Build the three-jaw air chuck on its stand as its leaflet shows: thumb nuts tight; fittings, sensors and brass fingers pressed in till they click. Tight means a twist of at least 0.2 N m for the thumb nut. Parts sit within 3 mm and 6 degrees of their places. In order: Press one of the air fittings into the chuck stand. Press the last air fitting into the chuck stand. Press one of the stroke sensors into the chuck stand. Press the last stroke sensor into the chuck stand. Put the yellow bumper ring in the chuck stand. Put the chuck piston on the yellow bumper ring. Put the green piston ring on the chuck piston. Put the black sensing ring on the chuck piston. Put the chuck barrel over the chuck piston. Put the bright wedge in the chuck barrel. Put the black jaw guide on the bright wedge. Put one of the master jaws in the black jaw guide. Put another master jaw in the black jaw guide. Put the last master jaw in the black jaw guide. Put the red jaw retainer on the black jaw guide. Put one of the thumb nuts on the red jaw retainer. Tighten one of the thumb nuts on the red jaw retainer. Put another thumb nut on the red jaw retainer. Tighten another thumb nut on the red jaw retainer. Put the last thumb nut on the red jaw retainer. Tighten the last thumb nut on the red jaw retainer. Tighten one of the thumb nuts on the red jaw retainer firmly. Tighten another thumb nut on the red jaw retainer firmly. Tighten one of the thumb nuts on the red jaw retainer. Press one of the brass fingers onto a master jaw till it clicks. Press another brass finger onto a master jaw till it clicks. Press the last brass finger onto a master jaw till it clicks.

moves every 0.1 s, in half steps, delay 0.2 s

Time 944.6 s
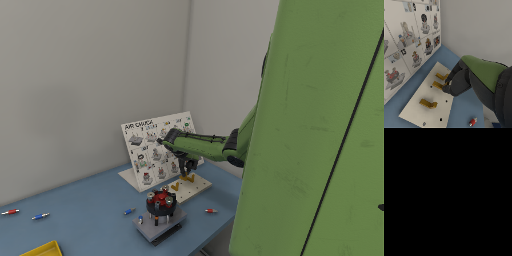C520 R507629456500600500567499575001t515535624i516557626m507544564r490542557e542561387

hold
hold
R501496503
R510486516504496500500
R521474530512494499500
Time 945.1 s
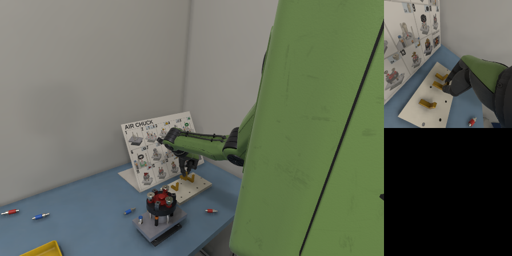C520 R507629456500600500567499575001t515535624i516557626m507545563r490543556e542561387

R531458546518490500500
R536446555521486497500
R536436559524482496500
R530428559526480497500
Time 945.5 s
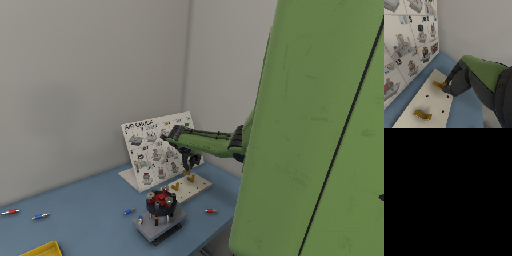C520 R511624462501600508563493577001t515535624i516557626m507545563r490543556e547559389

R521422552526476497500
R514422544525474494500
R504424538523474493500
R495426529520472494500
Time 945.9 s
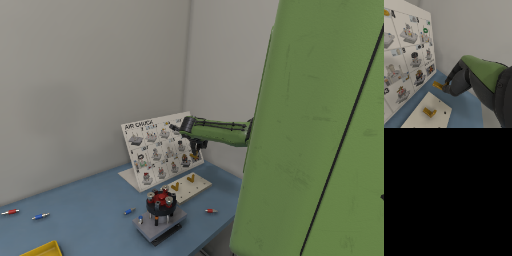C520 R517609475501597526551478583001t515535624i516557626m507545563r490543556e559552394

R486430520519470493500
R479434512517470493500
R472440502514470494500
R465446494512468493500
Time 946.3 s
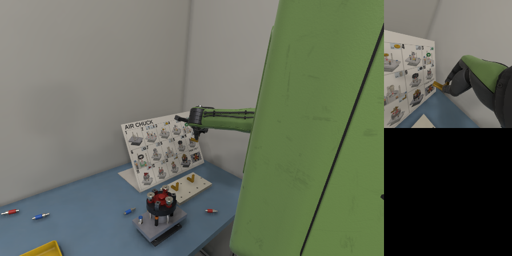C520 R516592483497591541529461588001t515535624i516557626m507545563r490543556e570538400

R461452488511468492500
R458458482509466491500
R453466473507466490500
R452472466504466491500
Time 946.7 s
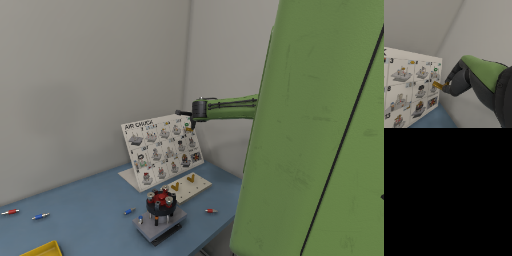C520 R509581482493588547508453588001t515535624i516557626m507545563r490543556e574530403

R453478460503466490500
R453484455501466489500
R454492449499468488500
R454498443498468490500
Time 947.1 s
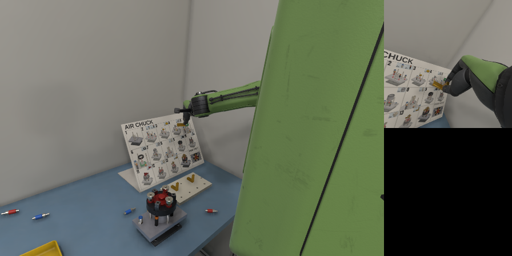C520 R499575475487587548483450585001t515535624i516557626m507545563r490543556e575518407

R458504435496466489500e481446516
R460508432494466488500e475442515
R464512427493468488500
R467516425493468488500
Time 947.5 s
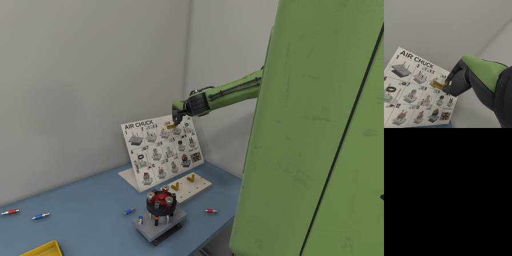C520 R489574463483589543459454579001t515535624i516557626m507545563r490543556e572508409

R471520422491468487500
R476522420489468486500
R481526415487470485500
R486528413487470485500
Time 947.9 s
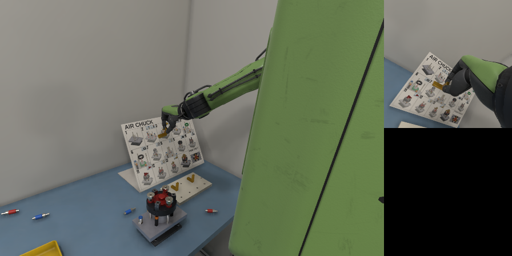C520 R482578445483593533435464567001t515535624i516557626m507545563r490543556e566498412

R491528412487470485500
R497528410485472484500
R503528410484472483500
R507528410484472483500
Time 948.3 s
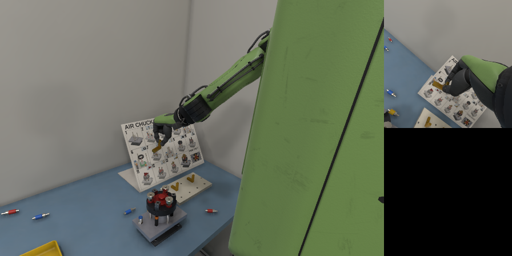C520 R480584426487597522418478553001t515535624i516557626m507545563r490543556e558492413

R509526416485476486500
R513524422486480487500
R514520434488482488500
R515516445489484490500
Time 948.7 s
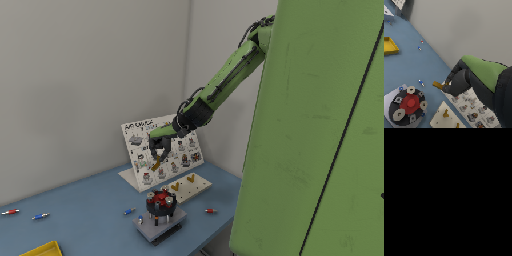C520 R481589409495599510409491540001t515535624i516557626m507545563r490543556e553488414

R512512457491488491500
R509508467493492492500
R505504480
R502502492498498499500
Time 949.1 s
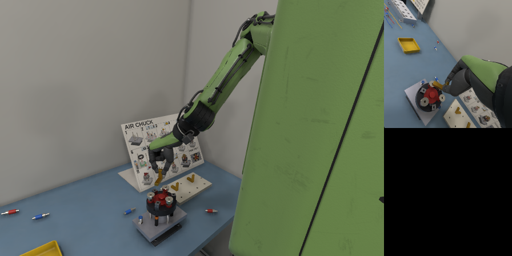C520 R485593397502600503405501530001t515535624i516557626m507545563r490543556e547487414

R500500500
hold
hold
hold
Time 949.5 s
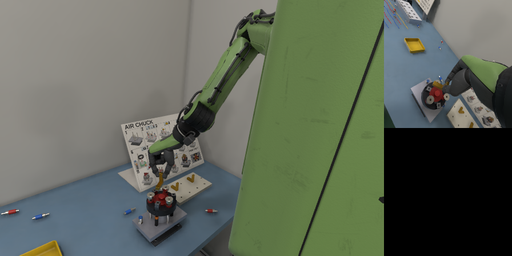C520 R486593394504600501404503527001t515535624i516557626m507545563r490543556e545486414

R498504499
R500516500e500518500
R501532498e500532500
R501542498e498540499
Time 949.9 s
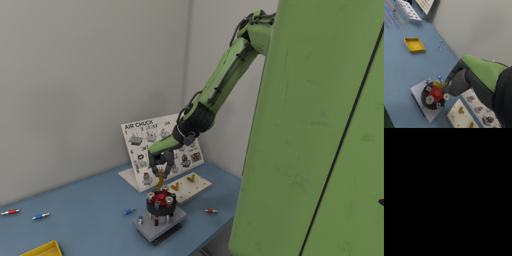C520 R486594394504600501404503527001t515535624i516557626m507545563r490543556e545487414

R498540499e498540499
R498524499e498526499
R498508499
hold
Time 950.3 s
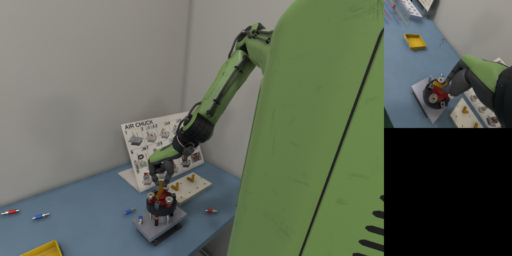C520 R486602395504600501404503528001t515535624i516557626m507545563r490543556e545494414

hold
hold
hold
hold
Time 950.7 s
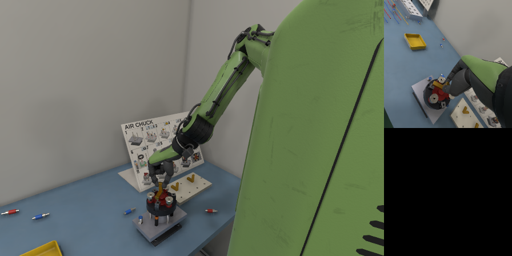C520 R486602395504600501404503527001t515535624i516557626m507545563r490543556e545495414

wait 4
R500502500
R500506500
R501508498
hold
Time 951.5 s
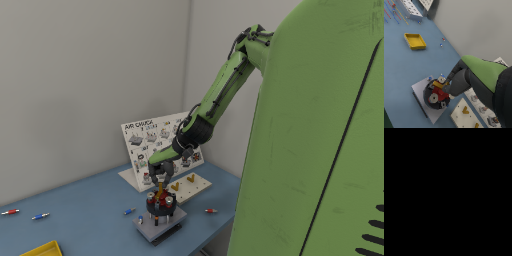C520 R486603395504600501404503527001t515535624i516557626m507545563r490543556e546496414

hold
R498500499
hold
hold
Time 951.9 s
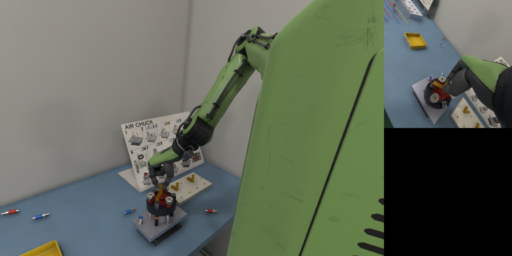C520 R486604394504600501404503528001t515535624i516557626m507545563r490543556e546497414

R502500501496504503500
R506500501495506506500
R508502502495506506500
R506502501496504505500
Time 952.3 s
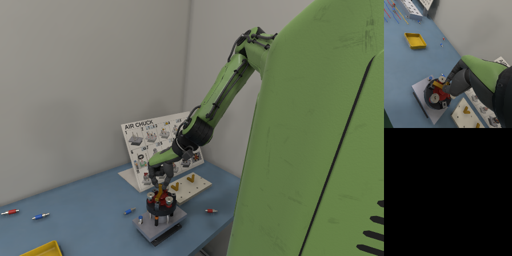C520 R486604394503600500404503528001t515535624i516557626m507545563r490543556e547497414

R502500501496502503500
hold
hold
hold
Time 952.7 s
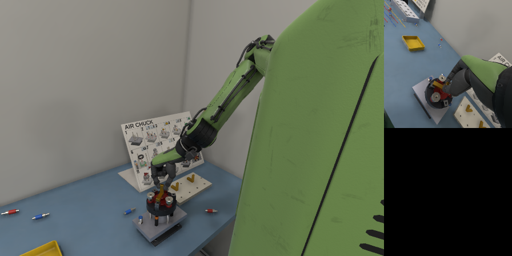C520 R487604395499600496405500532001t515535624i516557626m507545563r490543556e554501414

hold
hold
hold
hold
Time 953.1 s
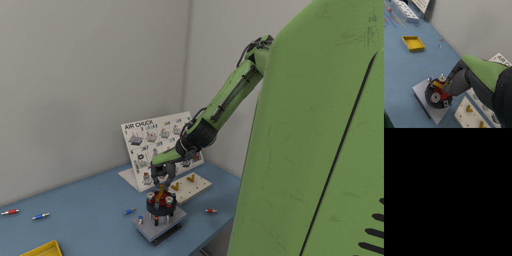C520 R487604395499600496405500531001t515535624i516557626m507545563r490543556e554501414

hold
hold
R499500497
hold
R498498499
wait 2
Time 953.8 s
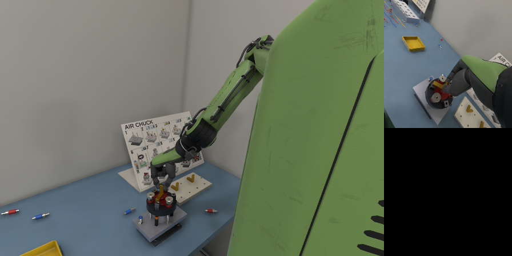C520 R487604394499600496405500531001t515535624i516557626m507545563r490543556e553501414

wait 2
R500502500
R500504500
R501506498
R499504497
hold
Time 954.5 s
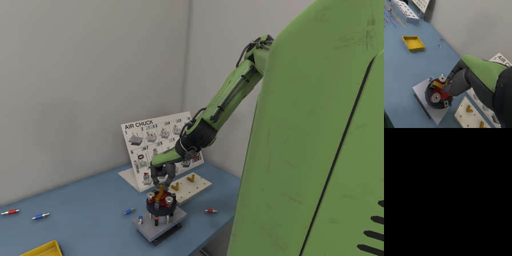C520 R487604395499600496405500531001t515535624i516557626m507545563r490543556e553501414

hold
hold
hold
R498502499
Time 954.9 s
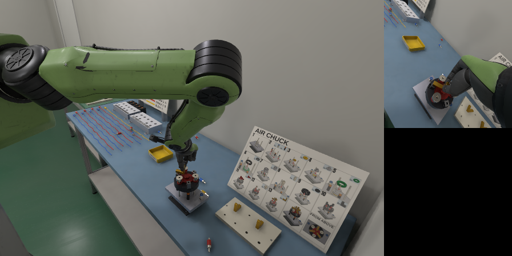C527 R499626407496600501539500592001t515535624i516557626m507545563r490543556e513523339

R499506502
R500506500
R500506500
R500504500
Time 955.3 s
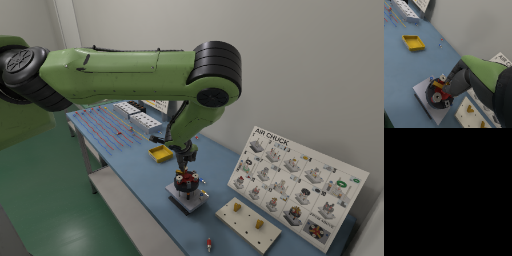C527 R499627407496600501539500592001t515535624i516557626m507545563r490543556e514524339

hold
hold
R497500501
hold
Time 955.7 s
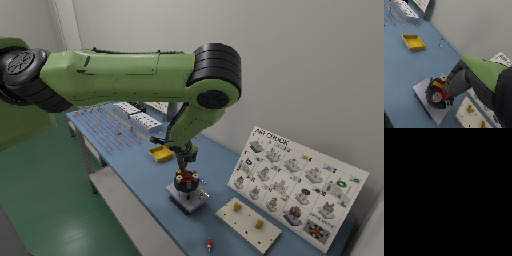C527 R500628407496600501539500592001t515535624i516557626m507545563r490543556e514525339

R496498500
hold
hold
hold
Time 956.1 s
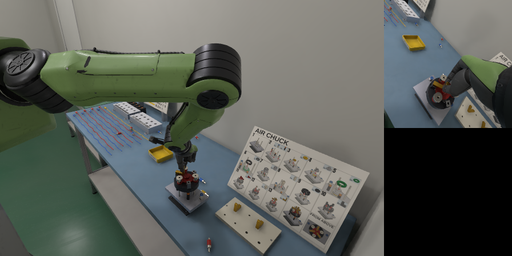C527 R499628407497600501539500592001t515535624i516557626m507545563r490543556e514525339

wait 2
Rt501508497i502491497
Rt500503499i500497499
Rt500499500i500501500
Rt500498500i499502500
Rt500497500i499503500
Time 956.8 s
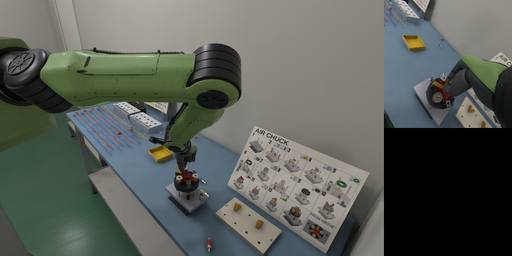C527 R499628407496600501539500592002t515535624i516557626m507545563r490543556e514525339

Rt500496500i499504500
Rt500496500i499506500m500499505r500499504
Rm500499504r500499505
Ri500502500m500499508r500499505
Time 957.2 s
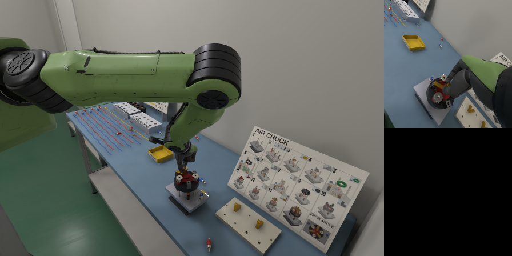C527 R499628407496600501539500592006t515532624i515561626m507545562r490543556e514525339

Rm500500503r500499506
Rr500499505
Rm500500502
hold
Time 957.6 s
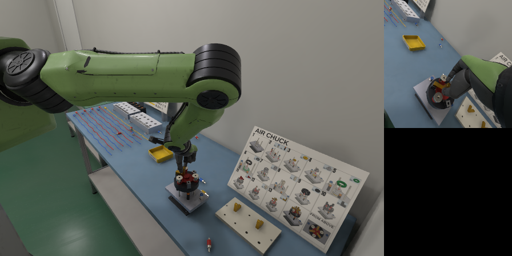C527 R499628407496600501539500592011t515529624i515565626m507544569r490541563e514525339

Rr500500501
Rm499500502
Rm499500502
Rm500500502
Rm500500502
hold
R497500501499500502500
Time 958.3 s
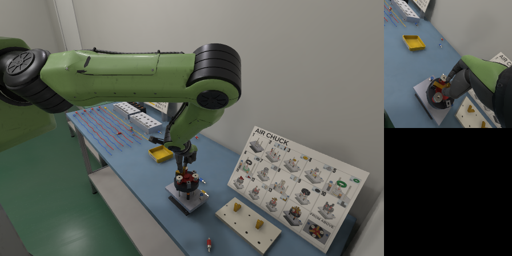C527 R499628407496600501539500592010t515529624i515565626m506544573r490540566e514525339

R490500505496500505500
R482500508493500508500t500504500i500494500
R476498512489500506500
R476500512488500504500t500504500i500493499
R485500507t500504500i501493499
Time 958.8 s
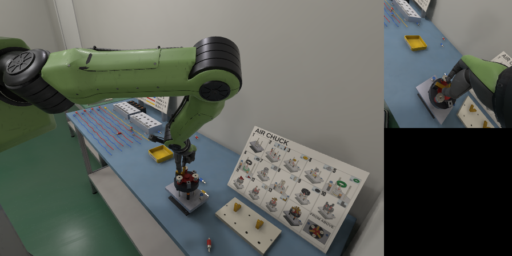C527 R497628408493600499539504592009t515529624i515564626m506543574r490540566e514522345

R493500502t500504500i501494500
Rt500504500
Rt500504500i500495500
Rt500504500
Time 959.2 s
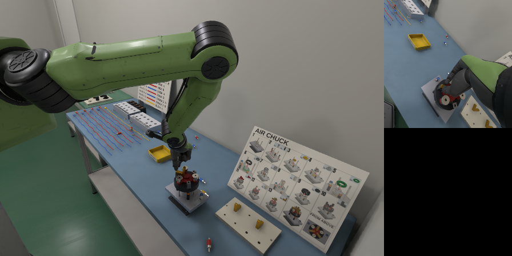C527 R494628409492599493539510592000t515535624i516555625m506544574r490540566e514517356

Rt500504500
Rt500504500i500499500
Rt500503500i500498500
Rt501513495i502486494m500500499r500500499
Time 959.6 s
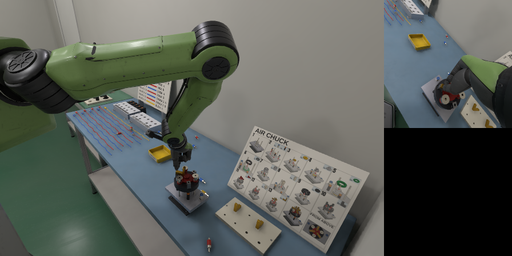C527 R494628409492599493539510592000t515538624i517552626m506544574r490540566e514517356

Rt502519492i504480491m500500497r500500497
R499502502t501510496i502489496
R499504502t501503499i501497499m500500497r500500497
R500506500t501502499m500500497r500500497
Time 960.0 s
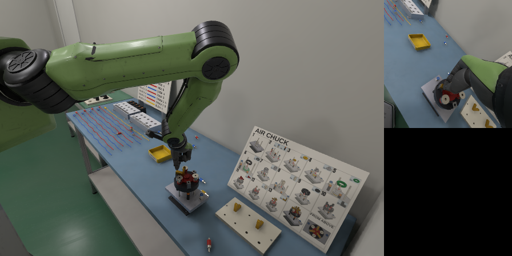C527 R494628409492599493539510592000t515541624i517550625m506544573r490540565e514517356

R500508500m500500497
R498508499m500500497r500501498
R498508499
R500508500
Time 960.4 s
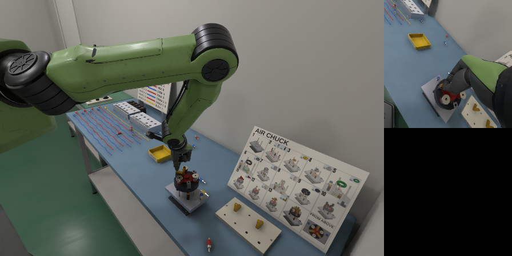C527 R494629409492599493539510592000t515539624i517551625m506544569r490540561e514518356

R500510500
R500510500m500500501
R500508500i500497499
R500508500e500506504
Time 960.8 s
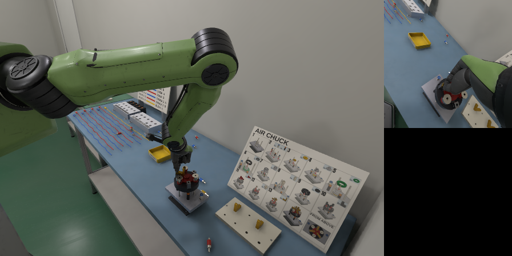C527 R494631409492599493539509592000t515539624i517551625m506544567r490541560e514520356

R500510500t500503498e499508502
R502500501e500500500
Ri501501500e501498498
Ri501500500
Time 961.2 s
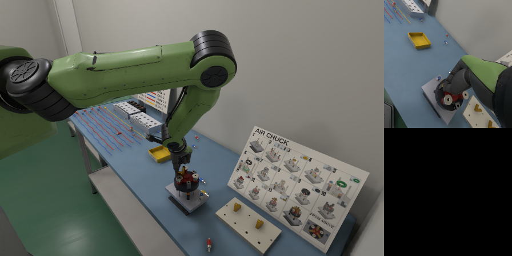C527 R494632410492599494539509592000t514537624i517548624m506544568r490541560e513521357

Ri501497499
Ri500499499
hold
hold
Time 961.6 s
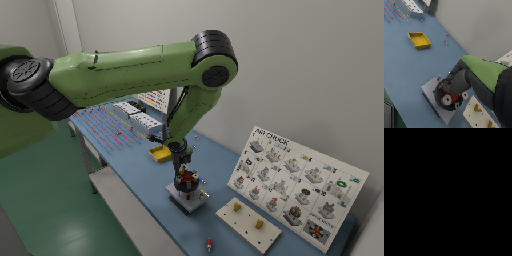C527 R494631409492599494539509592000t514539623i518550625m506544568r490541560e514520357

Ri500498500
hold
Rt500499501i499503501m500500506r500499506
hold
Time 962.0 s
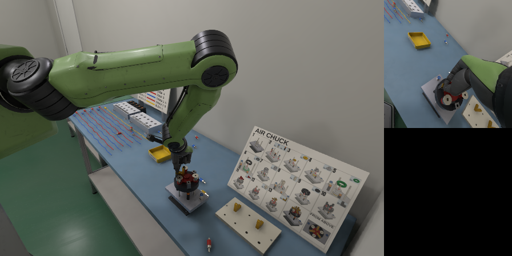C527 R494631409492599493539509592000t514539623i518551625m506544568r490541560e514520357

R500496500
R500484500t501502500i500502501e500484500
R500468500t500503500e500468500
R498458499t500503500i500499500e501460498
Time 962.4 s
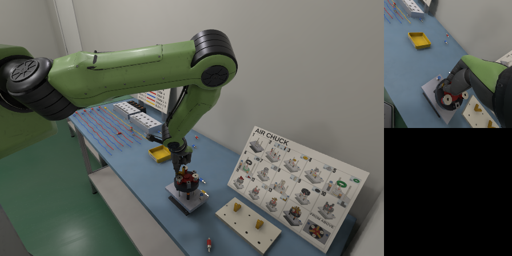C527 R494631409491599493539509592000t514538624i517553626m506544574r490540566e514519357

R498460499t500503500i500498499e501462498
R500476500t501507497i501490496r500500499e501478498
Rt503523489i505474487m500500497r500500497
Rt504526486i506471485
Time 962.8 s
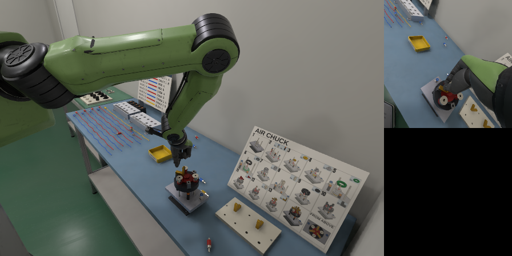C527 R494624409492599493539509592000t514540624i517553626m506544574r490540566e514513357

Rt503517492i504481491m500500497r500500497
Rt502508496i502490496m500500497r500500497
Rt502499500i501499500m500500497
R497492501504502495500t502498500i501502501m500500498
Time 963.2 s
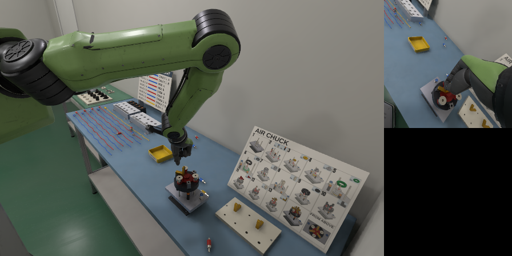C527 R494623409492599493539509592000t513542623i517550625m506544571r490541563e514512357

R497480501506504490500t501492500i499510501m500500502r500500502
R507466505511506483500t500486501i498516501m500500505r500500504
R521456508515508478500t500486501i498517500m500500505r500500505
R538454512516514474500m500500502
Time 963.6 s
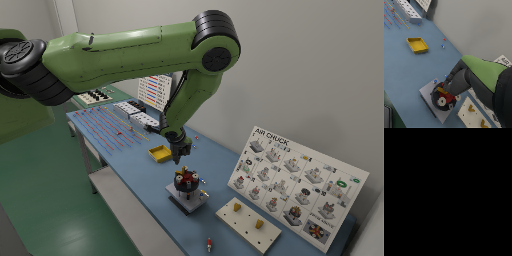C527 R494621410495600496541506591000t515538623i518553626m506544569r490540561e514512355

R557456513514518473500t500496500m500500501
R575458516514520473500t500499500i499501500
R587460514516522476500t500501500i499500500
R593460510516524476500
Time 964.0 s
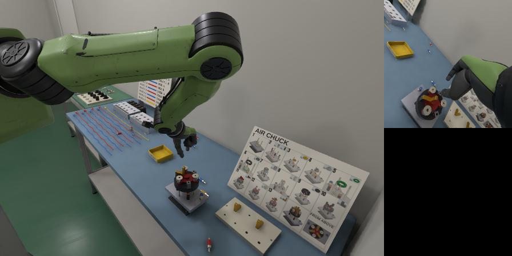C527 R504611413515599507550486586017t515525624i516569626m506544574r490540566e513514343

R593460503515526478500
R595460498514526480500
R595460493512526479500
R594460489512528481500
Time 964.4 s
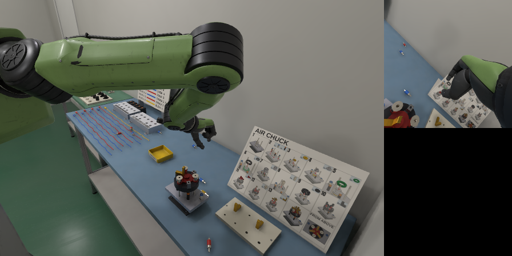C527 R524602415533594513560469573016t515526624i515569626m506544574r490540566e512519334

R596460483512528481500
R595460476513530483500
R591462470512530485500e488550463
R589462463512532485500e489546472
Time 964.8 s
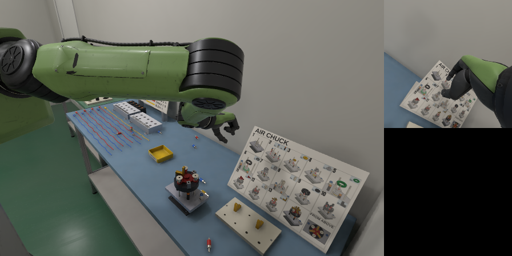C527 R546594412547587513568454557016t515526624i515569626m506544574r490540566e511526327

R589466459511534487500
R584470455511534489500
R577472450510534491500
R572478446509534493500
